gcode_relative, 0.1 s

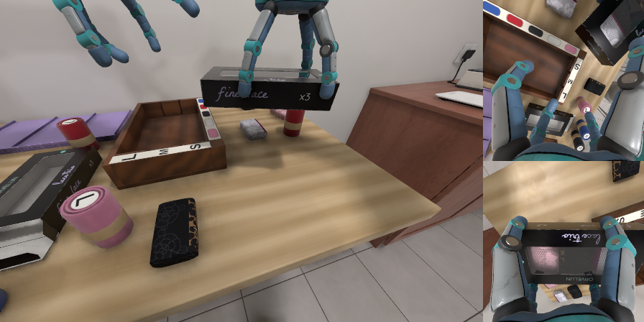R 432 -44 161, 1 0 -100, 71 70 1, 126, tips 0 -72 122, 72 0 122, 0 72 122, -72 0 122. L 430 165 200, 3 -26 -96, -1 -97 26, 106, tips 0 98 106, 63 0 123, 0 -21 123, -63 0 123. Base. Camera 163 3 215, 78 3 -62, 4 -100 0

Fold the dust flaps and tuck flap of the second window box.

T1 G91 G1 X0.0 Y0.0 Z0.0 A0.0 B0.0 C0.0 S116.3
T1 M100 (thumb) 0.0 -1.0 0.0
T1 M100 (ring) 1.0 0.0 0.0
T2 G91 G1 X0.0 Y0.0 Z0.0 A0.0 B0.0 C0.0 S106.3
M100 (base) -1.0 -2.4 2.7
